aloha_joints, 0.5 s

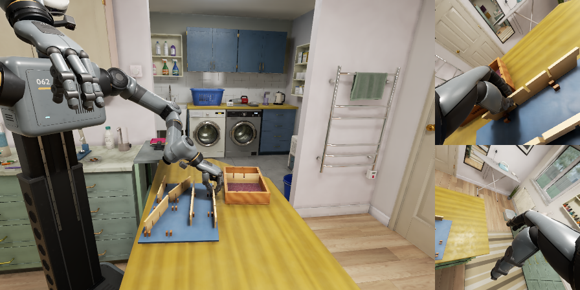R joints 60 73 -22 111 -107 96 -137, 516 -188 1318, 0 0 -100, 100 0 0, 96, tips 17 -13 122, 29 106 123, 6 107 125, -18 107 121. L joints 26 58 -60 106 9 -73 98, 562 270 918, 7 5 -100, -85 -52 -8, 0, tips 16 -38 123, 24 -54 125, 6 -54 124, -13 -40 59. Torso joints 789. Base. Camera 960 -423 1363, -46 84 -30, 87 49 2
[0.457, 1.006, -1.047, 1.857, 0.153, -1.271, 1.714, 0.00, 0.016, -0.038, 0.123, 0.024, -0.054, 0.125, 0.006, -0.054, 0.124, -0.013, -0.040, 0.059, 1.052, 1.279, -0.390, 1.937, -1.861, 1.683, -2.387, 1.00, 0.017, -0.013, 0.122, 0.029, 0.106, 0.123, 0.006, 0.107, 0.125, -0.018, 0.107, 0.121, 0.789, 0.000, 0.000, 0.000]

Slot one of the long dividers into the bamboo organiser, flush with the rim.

[0.499, 1.108, -0.984, 2.007, 0.271, -1.360, 1.672, 0.00, 0.021, -0.068, 0.108, 0.023, -0.037, 0.117, 0.006, -0.040, 0.116, -0.013, -0.041, 0.057, 1.051, 1.280, -0.390, 1.938, -1.861, 1.683, -2.386, 1.00, 0.017, -0.013, 0.122, 0.029, 0.106, 0.124, 0.006, 0.107, 0.125, -0.018, 0.107, 0.121, 0.789, 0.000, 0.000, 0.000]
